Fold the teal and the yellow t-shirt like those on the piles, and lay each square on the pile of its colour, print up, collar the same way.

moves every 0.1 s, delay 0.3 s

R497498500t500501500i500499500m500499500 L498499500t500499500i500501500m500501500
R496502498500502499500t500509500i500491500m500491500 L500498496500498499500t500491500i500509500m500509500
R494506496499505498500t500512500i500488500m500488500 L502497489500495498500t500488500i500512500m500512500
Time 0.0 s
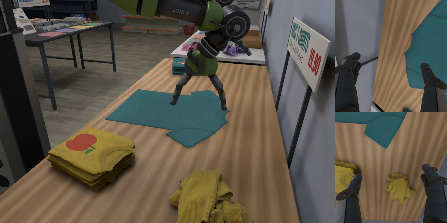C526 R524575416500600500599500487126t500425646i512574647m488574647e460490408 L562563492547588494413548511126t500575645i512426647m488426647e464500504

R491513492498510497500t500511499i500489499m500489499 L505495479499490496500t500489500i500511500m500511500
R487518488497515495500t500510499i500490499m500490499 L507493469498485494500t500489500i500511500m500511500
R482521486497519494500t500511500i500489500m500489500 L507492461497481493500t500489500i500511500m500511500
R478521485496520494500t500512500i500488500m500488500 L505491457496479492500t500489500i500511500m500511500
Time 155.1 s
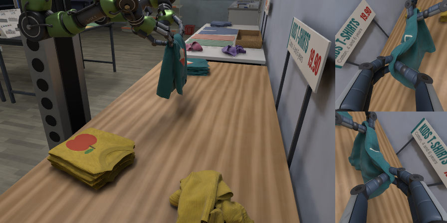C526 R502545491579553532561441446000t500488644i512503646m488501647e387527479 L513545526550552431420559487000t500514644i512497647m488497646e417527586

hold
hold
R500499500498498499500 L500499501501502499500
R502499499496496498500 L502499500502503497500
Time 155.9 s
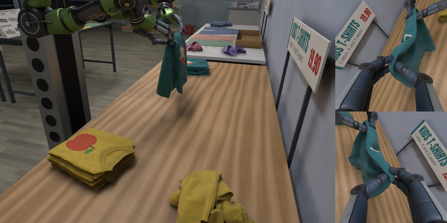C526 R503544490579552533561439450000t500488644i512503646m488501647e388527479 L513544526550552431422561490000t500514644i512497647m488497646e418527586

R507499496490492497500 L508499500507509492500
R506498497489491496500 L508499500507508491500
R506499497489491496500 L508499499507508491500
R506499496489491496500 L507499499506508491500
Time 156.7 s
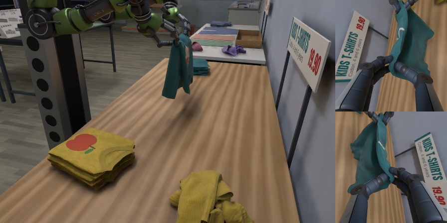C526 R508544488577554535563425479000t500488644i512503646m488501647e395528477 L519544526546554430435574514000t500514644i512497646m488498645e425528584

R506499496491492497500 L506499500506507493500
R504499497493494497500 L505499500504506494500
hold
hold
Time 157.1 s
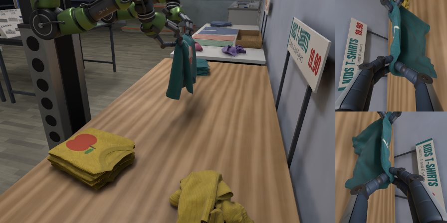C526 R511544487575555537561421493000t500488644i512503646m488501647e399528477 L522544526544555429444578526000t500514644i512497646m488498645e428528583

hold
hold
hold
hold
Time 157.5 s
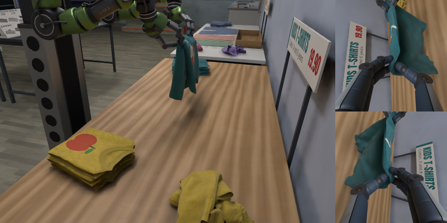C526 R511544486575555537560420497000t500488644i512503646m488501647e400528477 L523544525544555429447580529000t500514644i512497646m488498645e429528583

hold
hold
hold
hold
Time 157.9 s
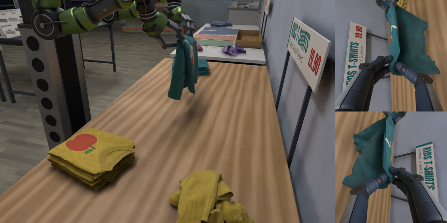C526 R512544486575555537560420497000t500488644i512503646m488501647e400528477 L523544525544555429447580529000t500514644i512497646m488498645e429528583

hold
hold
hold
hold
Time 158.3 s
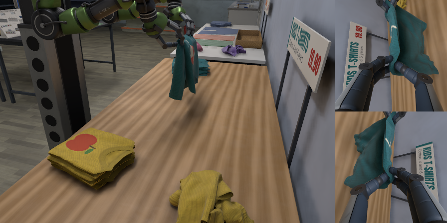C526 R512544486575555537560420497000t500488644i512503646m488501647e400528477 L523544525544555429447580529000t500514644i512497646m488498645e429528583

hold
B500501500
B500506502
B501514504
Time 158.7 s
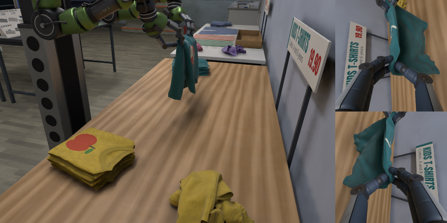C526 R512544486575555537560420497000t500488644i512503646m488501647e400528477 L523544525544555429447580529000t500514644i512497646m488498645e429528583

B501523506
B502531508
B502538510
B502545512
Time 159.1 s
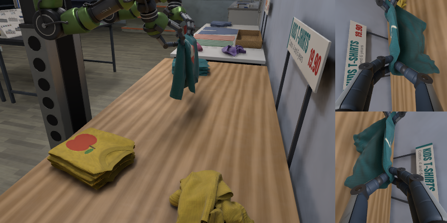C526 R513544491575555538560420497000t500488644i512503646m488501647e402528482 L524544530545555429447580529000t500514644i512497646m488498645e430528588

B502552513
B502557514
B503561516
B503565517
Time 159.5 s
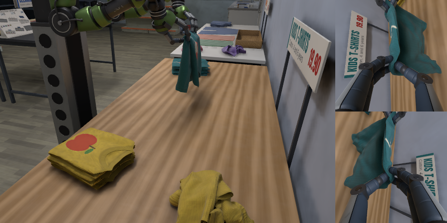C526 R520544513573555540560420500000t500488644i512503646m488501647e409528499 L530544553547555431446580527000t500514644i512497646m488498645e434528607

B503568518
B502569518
B502569518
B503569518
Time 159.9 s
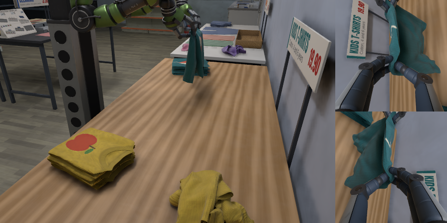C526 R529544544571555544560420502000t500488644i512503646m488501647e418528525 L537544584550555433445580524000t500514644i512497646m488498645e438528634

B503568518
B503565517
B502561516
B502557515
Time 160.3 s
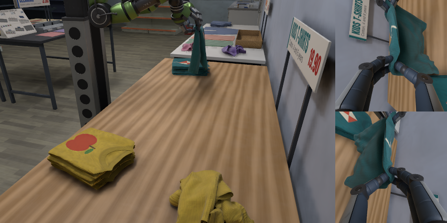C526 R537544579569555547560420506000t500488644i512503646m488501647e427528554 L542544620553555436444580521000t500514644i512497646m488498645e441528664

B502551514
B502545512
B502538510
B502531508
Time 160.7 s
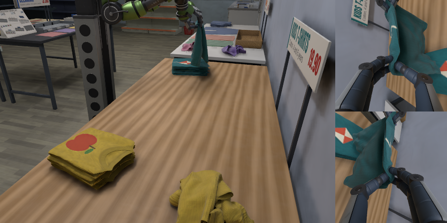C526 R542544609567555550560420508000t500488644i512503646m488501647e433528578 L545544650556555438443580518000t500514644i512497647m488498645e443528689

B502522506
L499499498501500500500 B501514504
hold
hold
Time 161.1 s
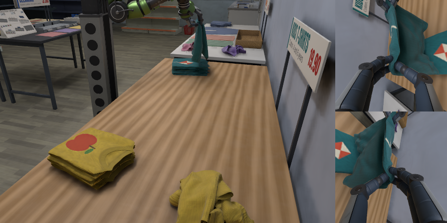C526 R544544626566555552559420510000t500488644i512503646m488501647e437528592 L547544666558555439442580517000t500514644i512497647m488498645e443528702

hold
B500501500
R499499501 L499500501
hold
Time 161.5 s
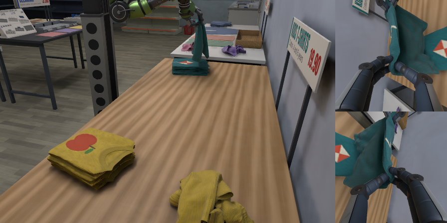C526 R544544626565555552559420510000t500488644i512503646m488501647e437528594 L547544667558555440442580517000t500514644i512497647m488498645e443528704

hold
L499499501
hold
hold
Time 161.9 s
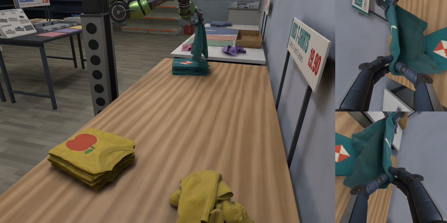C526 R544544627565555552559420510000t500488644i512503646m488501647e437528594 L547544668558555440442580517000t500514644i512497647m488498645e443528704

hold
hold
hold
hold
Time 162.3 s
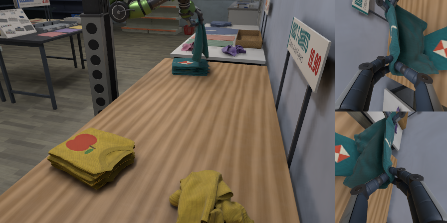C526 R544544627565555552559420510000t500488644i512503646m488501647e437528594 L547544667558555440442580517000t500514644i512497647m488498645e443528704

hold
hold
hold
hold
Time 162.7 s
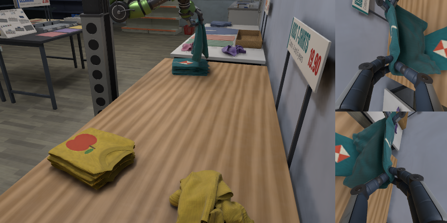C526 R544544627565555552559420510000t500488644i512503646m488501647e437528594 L547544668558555440442580517000t500514644i512497646m488498645e443528704

hold
hold
hold
R504499500 L503499501
R509499499500499500500 L509498501501499499500
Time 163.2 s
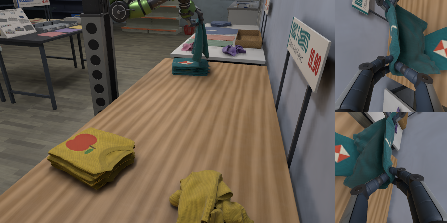C526 R544544627565555552559420510000t500488644i512503646m488501647e437528594 L547544668558555440442580517000t500514644i512497646m488498645e443528704

R517498499 L517498501
R523498499 L523498501
R527498500499499499500 L527498501
R529498500 L528498501501500499500
R529499499499499499500 L529498501
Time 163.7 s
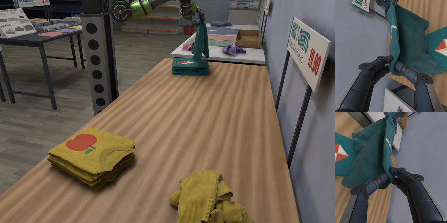C526 R548544627565555553559420510000t500488644i512503646m488501647e442528594 L550544668559555441442580517000t500514644i512497647m488498645e448528704

R528498499499499499500 L528498501501501499500
R528499498499499499500 L528499500501501499500
R528500498498499499500 L528500500501501498500
R528503498498499499500 L528502500501501498500
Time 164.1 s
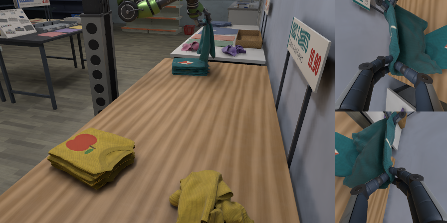C526 R558544627565555553559420511000t500488644i512503646m488501647e451527595 L560544668559555441443580518000t500514644i512497647m488498645e457527703

R528505498498499499500 L528505499502501498500
R525510498498499498500 L526510499502501498500
R521515497498498498500 L522515499502502498500
R512520497497498498500 L512520500502502498500
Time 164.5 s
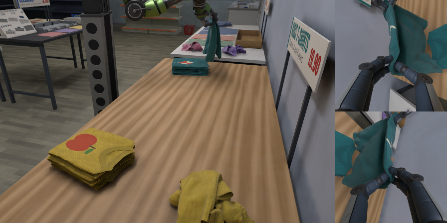C526 R567544627565555553558419513000t500488644i512503646m488501647e460525595 L569544668559555441444581519000t500514644i512497647m488498645e465525703

R503523498497498498500 L502523500502502498500
R492523499497499498500 L491522501502502498500
R482521500498499498500 L482520502502501498500
R475516501498499498500 L475516502502501498500
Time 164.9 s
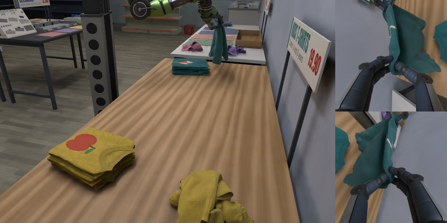C526 R574549627565555553556419516000t500488644i512503646m488501647e463524595 L576549667559555441446581522000t500514644i512497647m488498645e468524702

R472512501 L472512502502501498500
R470510501498499499500 L470510502
R470508501498499499500 L470508503502501498500
R470508501498498499500 L470508503
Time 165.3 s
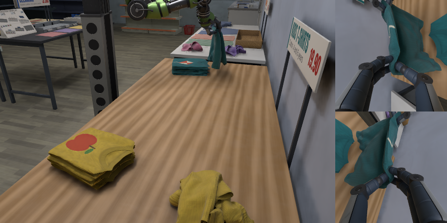C526 R569556627565555553554418518000t500488644i512503646m488500647e456526595 L571556668559555441448582524000t500514644i512497647m488498645e461526703

R470507501 L470507503501502499500
R469508501499499499500 L470508502501502499500
R469508501499499499500 L470508502
R469509501498499499500 L470509503502501499500
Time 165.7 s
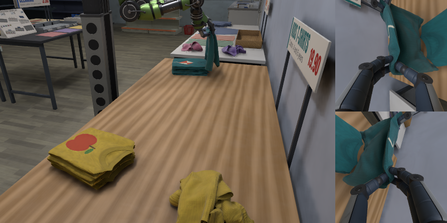C526 R560559628565555553553418521000t500488644i512503646m488500647e447527595 L562559668559555441450582526000t500514644i512497647m488498645e452527704

R470510501498499499500 L470509503
R470511501498499499500 L470511503502501498500
R471512501 L471512502
R472514500499499499500 L472514502501501498500
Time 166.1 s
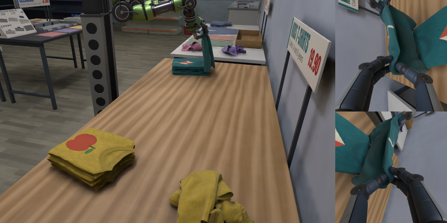C526 R551562628565555553552417522000t500488644i512503646m488500646e437528594 L553562669559555441451582528000t500514644i512497647m488498645e442528704

R472515500499499499500 L472514503501501499500
R473516500498499499500 L473515503501501499500
R474516501498499499500 L474516503501501499500
R474518501498499499500 L475518502501501499500
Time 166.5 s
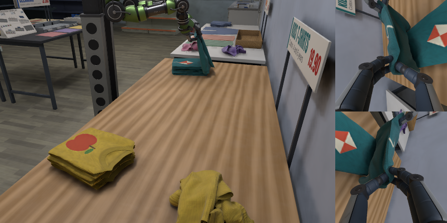C526 R542566629565555552551417523000t500488644i512503646m488500646e428527593 L544566669559555441452583530000t500514644i512497647m488498645e433527705

R475519501499499499500 L475519502501501499500
R476520500499499499500 L475520502501501499500
R476521500499499499500 L476520502502501499500
R477521500498499499500 L477521502502501499500
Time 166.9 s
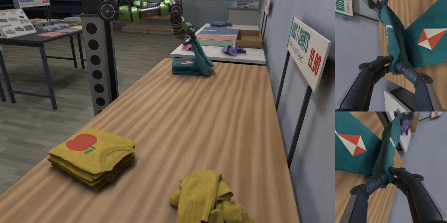C526 R534571629565555552550417525000t500488644i512503646m488500646e420526591 L536571670559555441454583531000t500514644i512497647m488498645e425526706

R478522500498499499500 L478522502
R479523500498499499500 L479523502501502499500
R479524500 L480524503501502499500
R480524500498498499500 L481524503501502498500
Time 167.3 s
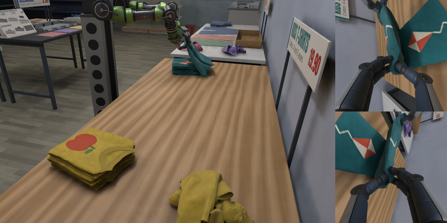C526 R527578629565555552548417527000t500488644i512503646m488500646e414525590 L529578670559555441455583532000t500514644i512497647m488498645e418524707

R481524500 L481524502502501498500
R482524500498498499500 L481525502
R482524500498499499500 L482524502502501499500
R484522500498499499500 L485521502502501499500
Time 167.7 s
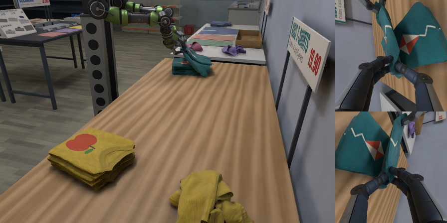C526 R521586630565555552547417528000t500488644i512503646m488500646e410523588 L523586670559555440457583534000t500514644i512497647m488498645e414523708

R487517500498499499500 L488517502
R492511499 L492510501501501499500
L496505501
hold
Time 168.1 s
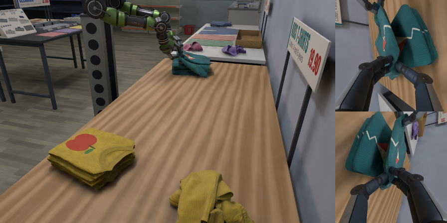C526 R516593630565555552546416530000t500488644i512503646m488500646e408522586 L518593671559555441458583536000t500514644i512497647m488498645e411522709

hold
hold
hold
R497502499 L498501501
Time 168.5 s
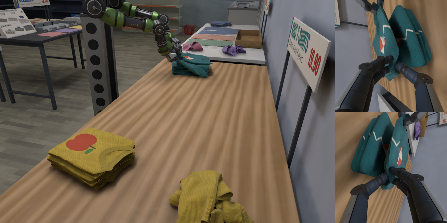C526 R515595630565555552545416531000t500488644i512503646m488500646e407522586 L517595671559555441459584536000t500514644i512497647m488498645e411522709

R495504500 L496504501
R493507500 L493507501
R491509500 L491509502
R490511500 L490510502
R489511500 L490511502
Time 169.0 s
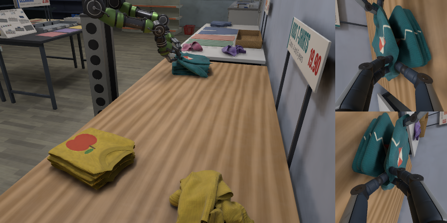C526 R514596630565555552545416531000t500488644i512503646m488500646e407522586 L516596671559555441459584536000t500514644i512497647m488498645e410522709

R491510500 L491510502
R492508500 L493508502
L495505501
L497502501
